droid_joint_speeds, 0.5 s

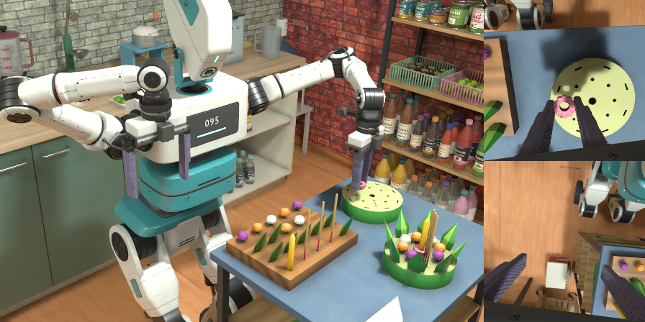R joints -12 124 49 116 -44 100 -131, 303 -277 1106, 0 0 -100, 0 100 0, 128. L joints 130 62 -124 107 -72 87 -132, 424 331 947, 0 -1 -100, -15 99 -1, 33. Torso joints 292. Base. Camera 1262 -897 1752, -66 60 -46, 66 75 3

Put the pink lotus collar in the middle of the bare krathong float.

[0.00, 0.00, 0.00, 0.00, 0.00, 0.00, 0.00, 0.00, -0.21, 0.19, 0.05, -0.16, -0.19, -0.02, -0.44, 0.76, 0.002, 0.000, 0.000, 0.000]
